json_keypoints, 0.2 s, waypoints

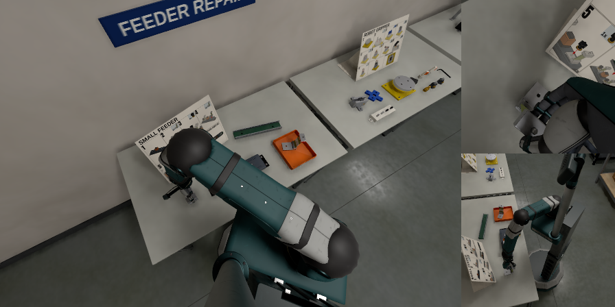R 126 433 957, -37 -47 -80, 49 63 -60, 26, tips 15 26 124, 21 66 126, 4 67 125. Base. Head 19 65. Camera -2 194 1866, 41 14 -90, 32 -95 0
{"arm": {"points": [170.6, 490.0, 1052.8, 115.0, 418.8, 970.6, 137.7, 448.0, 942.9], "thumb": [15.3, 25.5, 124.3], "index": [21.4, 66.0, 125.8], "middle": [4.2, 67.4, 125.3]}, "base": [0.0, 0.0, 0.000], "head": [0.327, 1.129]}

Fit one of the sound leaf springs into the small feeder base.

{"arm": {"points": [181.7, 499.3, 1072.6, 131.0, 431.9, 985.8, 145.9, 451.7, 967.3], "thumb": [16.3, 38.5, 121.3], "index": [20.4, 55.0, 122.8], "middle": [4.2, 62.4, 123.2]}}
